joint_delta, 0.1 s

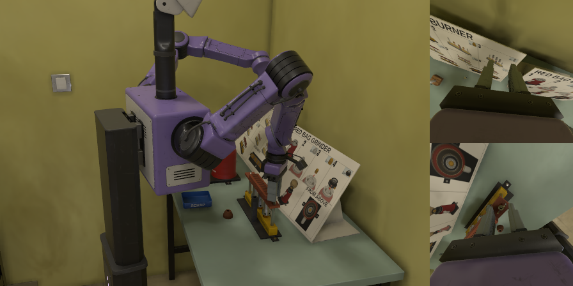R joints 146 26 28 133 106 49 103, 359 -157 152, -1 0 -100, -77 -64 0, 31. L joints 141 40 40 96 89 65 26, 618 250 320, 47 1 -88, 1 -100 0, 34. Torso joints 840. Base. Camera -335 -1213 814, 39 85 -36, 91 -41 1

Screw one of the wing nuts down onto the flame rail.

R487521515499469526193500 L500500500499501501498500 T499 B500500500
